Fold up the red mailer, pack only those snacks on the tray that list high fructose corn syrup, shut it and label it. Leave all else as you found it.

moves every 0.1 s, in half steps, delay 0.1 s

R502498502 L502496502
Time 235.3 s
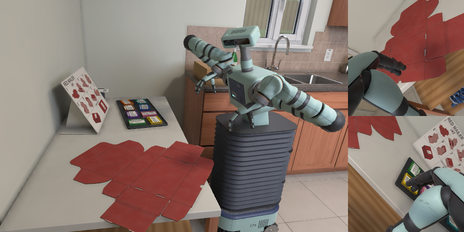C521 R549589577500600500403500476081t513490603i518589604m503590605e528529642 L572596476500600500597500524081t513510603i518411604m503411605e661584477

B501502500
B503508499
B506516499
B509523499
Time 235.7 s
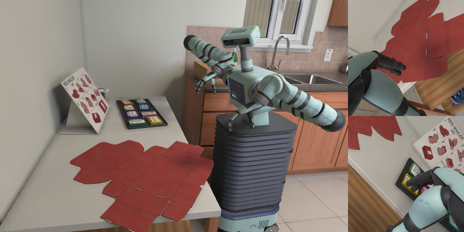C521 R549589575500600500403500477081t513490603i518589604m503590605e528529638 L572595473500600500597500523081t513510603i518411604m503411605e660584473

B511531498
B514538497
B517543497
B519549497
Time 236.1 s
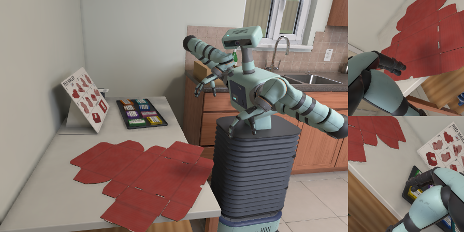C521 R546589557500600500403500477081t513490603i518589604m503590605e526529622 L569596456500600500597500523081t513510603i518411604m503411605e657584456

B520554497
B522558496
B523561496
B524563496
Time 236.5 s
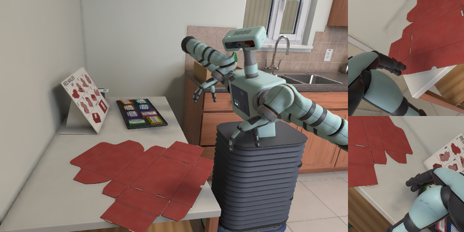C521 R542589531500600500402500478081t513490603i518589604m503590605e523529596 L564596429500600500598500522081t513510603i518411604m503411605e652584429

B524565496
R500496504 B524565496
B524564496
B524563496
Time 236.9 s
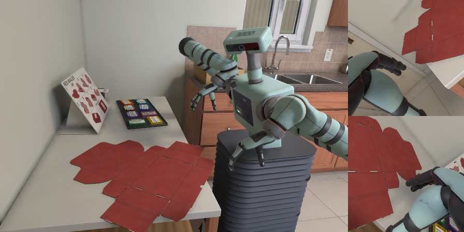C521 R537589502500600500402500480081t513490603i518589604m503590605e519529567 L558596399500600500598500520081t513510603i518411604m503411605e646584398

B523560496
B522556496
B520551496
B517546497
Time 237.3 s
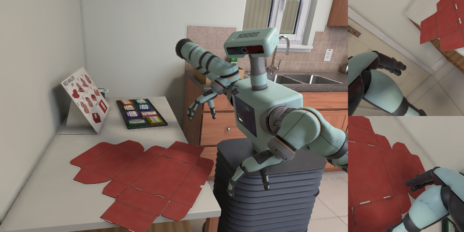C521 R533589479500600500402500481081t513490603i518589604m503590605e516529547 L552596376500600500598500519081t513510603i518411604m503411605e641584377

B515541497
B513534498
B510527499
B507520499
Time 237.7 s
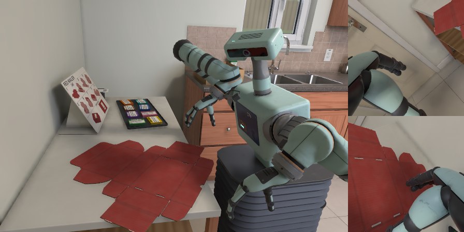C521 R530589460500600500402500481081t513490603i518589604m503590605e513529526 L548596357500600500598500518081t513510603i518411604m503411605e637584355

B504512499
hold
hold
hold
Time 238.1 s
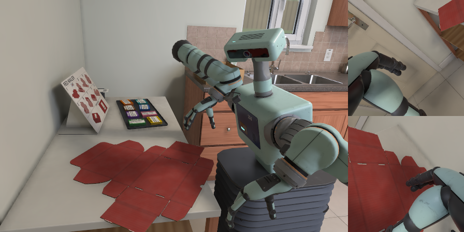C521 R529589458500600500402500482081t513490603i518589604m503590605e512529523 L547596355500600500598500518081t513510603i518411604m503411605e636584351

hold
hold
R502496500 L502496500
R504484504e514472505 L504482504e506476502
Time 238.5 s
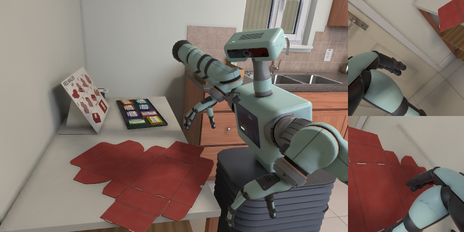C521 R529589458500600500402500482081t513490603i518589604m503590605e512529523 L547596355500600500598500518081t513510603i518411604m503411605e636584351

R506466506500500502500e531442510 L504466506e514448501
R506452504e537430512 L506452506498500502500e514432501
R506446502e537430514 L506444504e510432499
R502452502498500500500e529440512 L502450502e506440498
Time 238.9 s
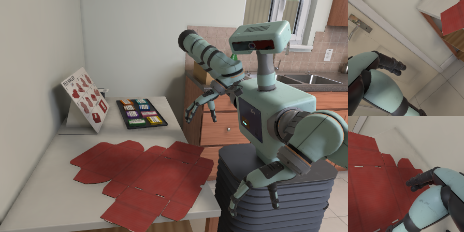C521 R530579458499600501402499482081t513490603i518589604m503590605e520514526 L548586355499600500598501518081t513510603i518411604m503411605e639571352

R498462502e520452507 L500462500e504448498
R498462502e518452505 L498462500e504450498
R500458502e520450505 L500458502e504448498
R500460502e520452503 L500460504e504448498
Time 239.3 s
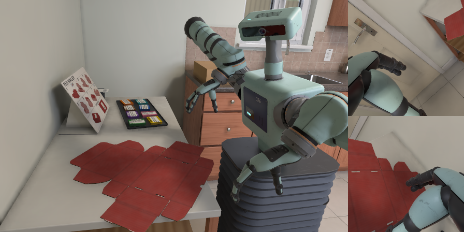C521 R530572458499600500402499482081t513490603i518589604m503590605e524506527 L548579355500600500598501518081t513510603i518411604m503411605e639562351

R500466504500500500500e516456501 L500466502500500500500e502454498
R498476504e512458497 L500474502e502456498
R498490502500500498500e508476496 L498488502500500498500e500476498
Le498494498
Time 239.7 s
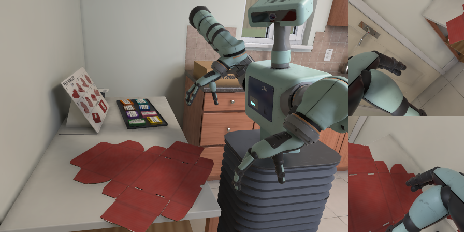C521 R530566458500600500402500482081t513490603i518589604m503590605e528494528 L548573355500600500598500518081t513510603i518411604m503411605e640550351

L500498502
hold
hold
R504496504
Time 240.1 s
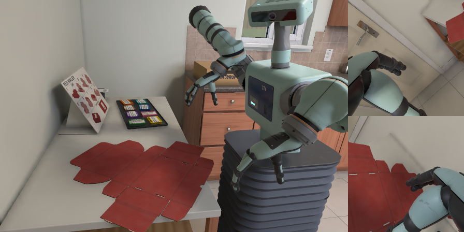C521 R529566458501600500402501482081t513490603i518589604m503590605e528495528 L547573355501600500598499518081t513510603i518411604m503411605e640550351

Li499500500m500506500
Li498500500m500528495
Li496500500m501547477
Li496500500m502543464
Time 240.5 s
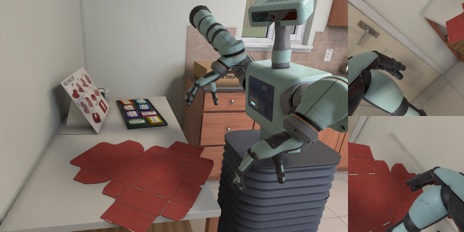C521 R529566458500600500402500482081t513490603i518589604m503590605e528495528 L547573355501600500598499518077t513510603i516411604m503430603e640550351

Lm503523467
hold
Lm500502493
Lm500501495
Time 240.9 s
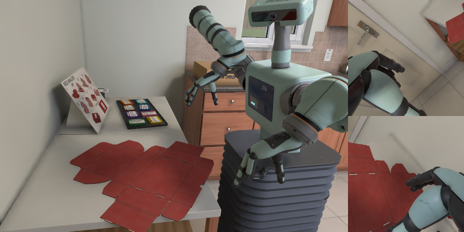C521 R529566458500600500402500482081t513490603i518589604m503590605e528495528 L547573355501600500598499518060t513511603i513412604m505463566e640550351

hold
Ri499500500m500494500
Ri497500500m500472495
Ri496500500m501453477
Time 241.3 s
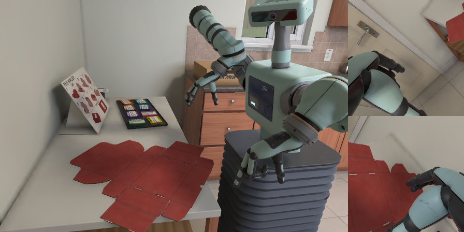C521 R529566458500600500402500482081t513490603i517589604m503579605e528495528 L547573355501600500598499518060t513511603i513412604m505464563e640550351

Ri496500500m502457464
Rm503477467
Rm501493481
Rm500498493
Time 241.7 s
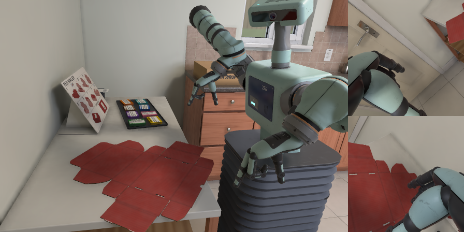C521 R529566458500600500402500482060t513489603i513588604m505537567e528495528 L547573355501600500598499518060t513511603i513412604m505464563e640550351

Rm500499495
hold
R504498502498500498500
R510502497496500492500e496504500
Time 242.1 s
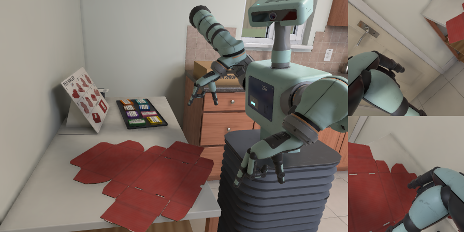C521 R529566458501600500402501482060t513489603i513588604m505536563e528495528 L547573355501600500598499518060t513511603i513412604m505464563e640550351

R518508495493500482500e492508504
R525512491488502473500e484516509
R533512486482504463500e479524515
R543510481475506453500e475530521
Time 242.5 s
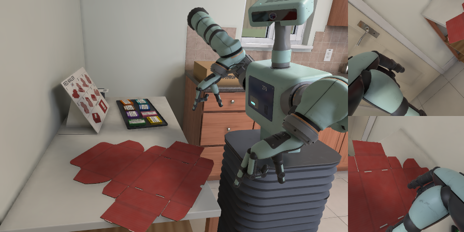C521 R535569455521597491403519482060t513489603i513588604m505536562e525498530 L547573355501600500598499518060t513511603i513412604m505464563e640550351

R553506477471510444500e471536524
R560494470466514434500e468544528
R564478462460520424500e466552530
R564462456457526412500e464562532
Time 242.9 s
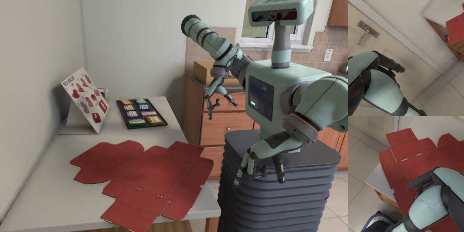C521 R549568447560571464421558482060t513489603i513587604m505536562e519507536 L547573355501600500598499518060t513511603i513412604m505464562e640550351

R557442453456534400500e462572534
R545422451457542386500e462586530
R525406454460548370500e463600524
R502398460467550354500
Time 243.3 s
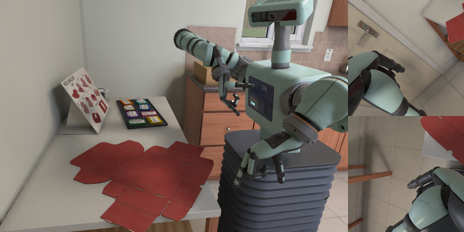C521 R560549434572494431483595474060t513489603i513587604m505536562e511523541 L547573355501600500598499518060t513511603i513412604m505464562e640551351

R472398470475550339500
R433410484482546325500
R390436502483542315500
R351472523481540315500e515666513
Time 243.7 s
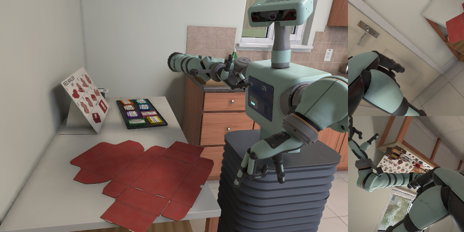C521 R542529429488438422574546452060t513489603i513587604m505536562e507553543 L547573355501600500598499518060t513511603i513412604m505464562e640550351

R328516542477542319500e529652516
R325560562476546327500e539638520
R338602579477548339500e547622523
R363632594477554351500e554608525
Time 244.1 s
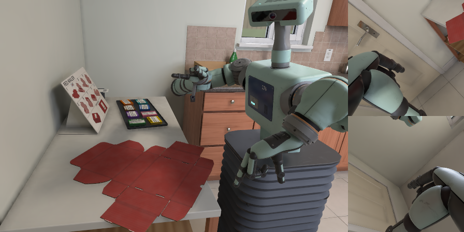C521 R502543442416501446544444430060t513489603i513587604m505536562e515581549 L547573355501600500598499518060t513511603i513412604m505464562e640550351

R394654608480558363500e558594525
R429662614483560375500e560584527
R461660618488560389500e561572522
R489650619492560402500e563562522
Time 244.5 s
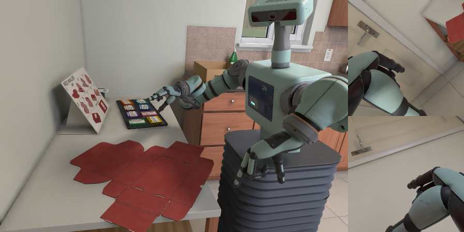C521 R485580467437573475450437440060t513489603i513587604m505536562e528599556 L547573355501600500598499518060t513511603i513412604m505464562e640550351

R513636615497558414500e561554518
R528620609502554424500e559548517
R538602600504548436500e555540515
R541584590507542446500e551532513
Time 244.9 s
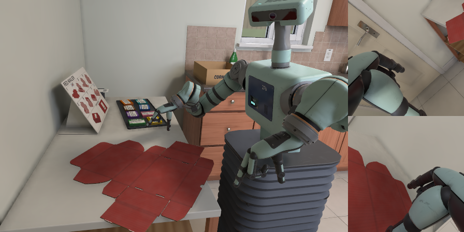C521 R492609491482598491407480470060t513489603i513587604m505536562e542610562 L547573355501600500598499518060t513511603i513412604m505464562e640550351

R541568580509536455500e545526509
R538554572510530465500
R534540560508524473500
R529530546509520479500
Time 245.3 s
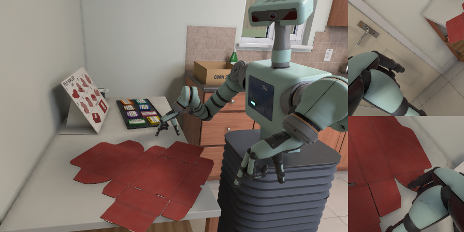C521 R500621507508600497401507492060t513489603i513587604m505536562e551615566 L547573355501600500598499518060t513511603i513412604m505464562e640550351

R522522535507514484500
R513512523503508490500
R507504512502504496500
hold
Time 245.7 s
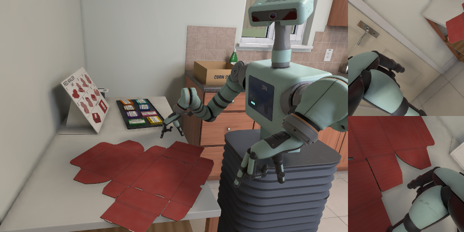C521 R504625512516599500401516499060t513489603i513587604m505536562e554616567 L547573355501600500598499518060t513511603i513412604m505464562e640550351

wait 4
R502496502
hold
R502496502
hold
hold
hold
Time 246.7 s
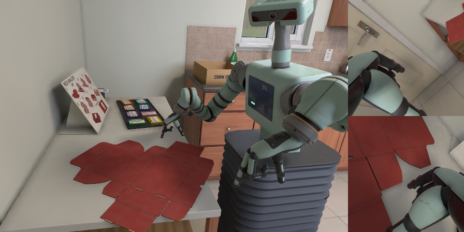C521 R504625512516599500401516499060t513489603i513587604m505536562e554616566 L547573355501600500598499518060t513511603i513412604m505464562e640550351

Le492520496
Le486544493
Le478550495
Le480546495
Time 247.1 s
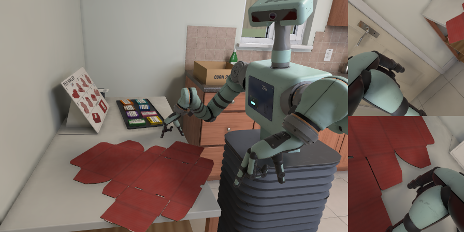C521 R504625512516599500401516499060t513489603i513587604m505536562e554616566 L547573355501600500598499518060t513511603i513412604m505464562e637558350

Ri500499500 Li500501500e472550496
Rt500506501i500494501 L481508515500504500500t500494501i500506501e461534492
R500496504t500509500i500489494 L446528533500510498500t500491499i500511494e451498487
Rt500512495i500490491 L424538544500514496500t500488495i500510491e439470484
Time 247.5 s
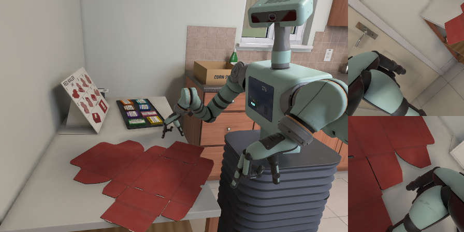C521 R504624512516599500401516499050t513495604i513579606m505536562e554616566 L542576358502600500599498515050t513505604i513421606m505464562e629563348

Rt500513488i500493488e502500498 L421542551500514498500t500487489i500507488
Rt500511488i500494490 L421544551500514498500t500489488i500506490
Rt500505492i500497494 L421542547500516498500t500495493i500503494
Rt500503496i500497497 L420540545500514500500t500497496i500503497e418488495
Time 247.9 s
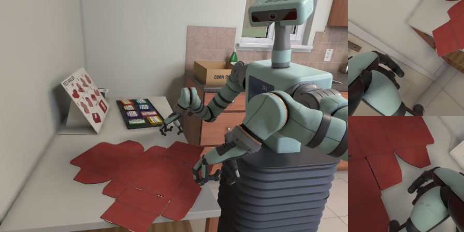C521 R504624512516599500401516500031t513509592i513569592m505536562e554616566 L524587368506600499600494504031t513491592i513431592m505464562e613553345

R502498502t500505499i501496499m500500499 L422540545500514500500t500498500i500502499e406542501
Rt500501499i500499500m500501500 L421542547500516500500t500490498i501509497m500500498
Rt500506499i501495499m500500499 L419542549500516500500t500499500i500503500m500499500
Rt500499500i500501500m500500501 L419544551500514498500t501493498i501506499m500500498
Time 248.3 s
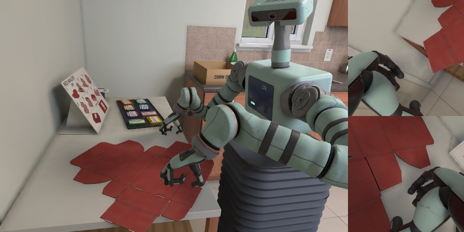C521 R504625512516599500401516499026t513512591i513566591m505537562e555616566 L506597378508600498599492492022t513485591i514437590m505464561e592564347

Rt500499500 L421542551500514498500t500504499i499495501m500500501
L421542551500516498500
L421544549500514500500
L421544549500514500500
